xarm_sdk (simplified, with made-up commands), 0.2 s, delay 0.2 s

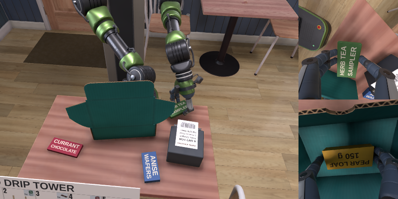R 533 -3 25, 0 0 -100, 0 100 0, 122, tips 0 -70 145, 12 69 146, -12 69 146. L 512 228 57, 0 0 -100, 92 40 -1, 47, tips 0 32 145, 12 -32 147, -12 -32 147. Base. Camera 1074 34 742, -66 8 -74, 9 100 2
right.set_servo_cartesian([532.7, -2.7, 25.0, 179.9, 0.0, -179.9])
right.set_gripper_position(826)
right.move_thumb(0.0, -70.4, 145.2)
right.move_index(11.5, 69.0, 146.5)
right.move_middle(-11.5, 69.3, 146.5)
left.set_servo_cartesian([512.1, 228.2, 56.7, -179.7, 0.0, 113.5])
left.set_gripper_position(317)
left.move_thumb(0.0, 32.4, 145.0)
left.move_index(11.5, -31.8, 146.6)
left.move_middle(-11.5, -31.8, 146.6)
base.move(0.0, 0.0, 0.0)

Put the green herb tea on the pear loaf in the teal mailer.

right.set_servo_cartesian([533.9, -7.4, 64.4, 179.7, 0.3, -178.1])
right.set_gripper_position(810)
right.move_thumb(0.0, -67.9, 145.2)
right.move_index(11.5, 66.4, 146.5)
right.move_middle(-11.5, 66.8, 146.5)
left.set_servo_cartesian([512.1, 223.7, 63.3, -179.7, 0.3, 115.2])
left.set_gripper_position(220)
left.move_thumb(0.0, 22.3, 142.7)
left.move_index(11.5, -22.3, 144.8)
left.move_middle(-11.5, -22.3, 144.7)
base.move(0.1, -0.1, 0.0)
